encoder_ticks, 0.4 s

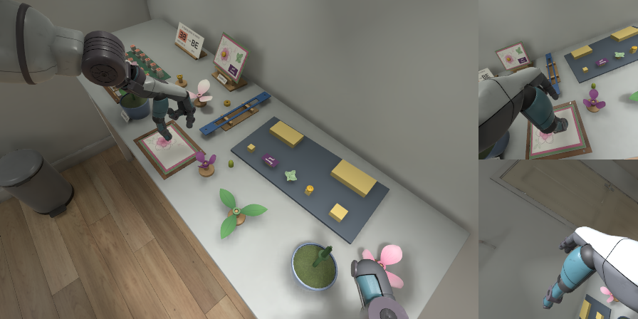R joints 66 24 -47 131 -18 -75 143, 706 39 1285, 70 71 7, 71 -71 2, 119, tips 21 -14 152, 30 130 154, 6 130 155. L joints 4 99 -3 99 84 -37 43, 632 625 962, -4 -23 -97, -92 -36 12, 34, tips 21 -21 153, 21 -97 155, 9 -54 93. Torso joints 486. Camera 557 100 1473, 28 54 -79, 89 -45 1
2798,2320,1509,3535,1843,1196,3672,119,21,-14,152,30,130,154,6,130,155,2095,3176,2015,3179,3002,1623,2533,34,21,-21,153,21,-97,155,9,-54,93,486

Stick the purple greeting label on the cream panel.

2797,2320,1508,3535,1842,1197,3672,119,21,-14,152,30,130,154,6,130,155,1892,3256,2155,3151,3075,1740,2575,23,21,-29,153,22,-86,155,9,-54,93,486
